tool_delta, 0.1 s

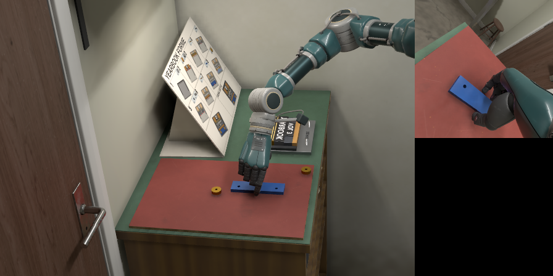R 38 1072 1483, -15 99 4, -20 1 -98, 28, tips 15 17 125, 15 76 125, 7 43 74, -10 40 66, -21 39 60. Base. Camera 1096, -5 52 85, 100 9 0

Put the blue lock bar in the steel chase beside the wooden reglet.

R500500503500500500499t500501500i500501500m500500500r500500500l500500500 B500500500
